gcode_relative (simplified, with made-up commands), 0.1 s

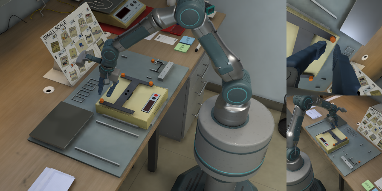R 600 184 130, 22 5 -97, 94 24 23, 24. Base. Camera -149 1273 1259, 33 -67 -66, -89 -45 1

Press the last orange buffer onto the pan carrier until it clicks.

G91 G1 X-1.9 Y-23.1 Z0.4 A-0.1 B0.1 C3.8 S24.5
